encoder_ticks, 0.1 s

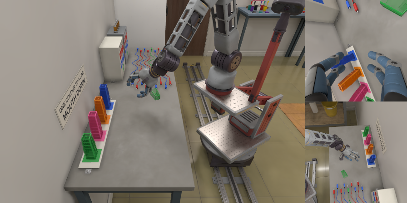R joints -6 19 125 -73 38 -55, 815 -93 133, 38 -55 -74, -39 63 -67, 58, tips 18 -37 147, 18 37 147, -18 37 146, -18 -37 146. Torso joints 382. Base. Camera 1152 667 680, -39 -69 -61, -87 50 0
1979,2265,3468,1217,2483,1422,58,18,-37,147,18,37,147,-18,37,146,-18,-37,146,382,0,0,2048

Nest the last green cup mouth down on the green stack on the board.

1989,2245,3487,1354,2510,1114,59,18,-37,147,18,38,147,-18,38,146,-18,-37,146,382,0,0,2048
